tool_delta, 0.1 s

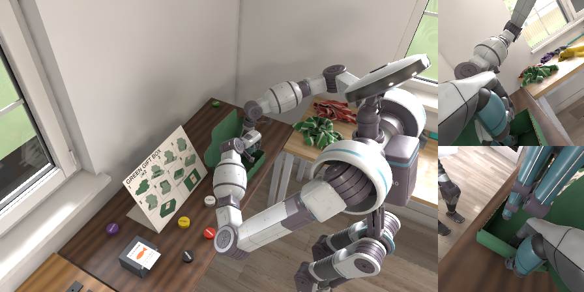R 176 1339 1356, 17 96 21, -55 27 -79, 5, tips 22 44 151, 31 69 153, 7 70 153. L 208 1237 1288, 28 88 38, -50 47 -73, 0, tips 30 -54 100, 26 -60 154, 8 -54 93. Base. Camera 1361, 1 69 72, 100 -1 0

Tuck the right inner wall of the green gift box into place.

R500501504500500500495t504527489i499482492m500494498 L500489523500500500500t500500499i500502499m500500500 B500500500
